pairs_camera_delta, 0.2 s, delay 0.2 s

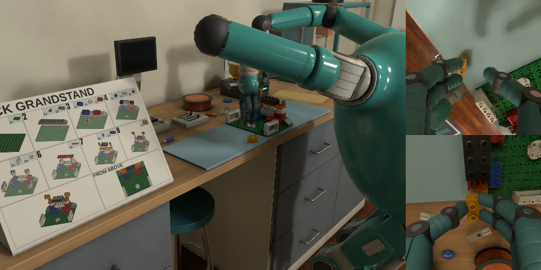R 214 -180 1451, 1 93 36, -70 26 -66, 10, tips 0 -15 145, 12 13 146, -12 13 146. L 143 -56 1238, 0 93 37, -21 -37 91, 25, tips 0 21 145, 12 -20 146, -12 -21 147. Base. Camera 494, 0 -93 -37

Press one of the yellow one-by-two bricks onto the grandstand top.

R: position x=+0 y=+2 z=-2 grip=-10 thumb thumb_x=+0 thumb_y=+14 thumb_z=-6 index index_x=+0 index_y=-11 index_z=-4 middle middle_x=+0 middle_y=-12 middle_z=-5 | L: grip=-1 thumb thumb_x=+0 thumb_y=-1 thumb_z=+0 index index_x=+0 index_y=+0 index_z=+0 middle middle_x=+0 middle_y=+0 middle_z=+0 | base forward=+0 left=+0 turn_left=+0.0
